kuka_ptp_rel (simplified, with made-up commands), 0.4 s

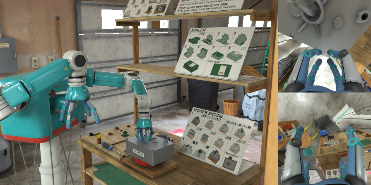R joints 73 75 -39 111 107 -113 -33, 388 -326 444, 0 1 -100, 0 100 1, 126, tips 0 -73 123, 72 0 123, 0 72 123, -72 0 123. L joints 74 44 -79 93 83 -79 -74, 476 167 184, 1 0 -100, 74 68 1, 24, tips 0 19 123, 19 0 123, 0 -19 123, -18 0 123. Torso joints 639. Base. Camera 906 -1187 751, -31 93 -21, 95 32 -2

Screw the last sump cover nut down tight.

R: PTP_REL {A1 0.16, A2 -0.03, A3 0.02, A4 -0.11, A5 0.09, A6 -0.14, A7 0.01}
L: PTP_REL {A1 -2.64, A2 4.11, A3 1.72, A4 7.52, A5 -1.92, A6 -1.28, A7 50.62}
L: GRIP(24.0)
SET_torso({t1 -1.2})
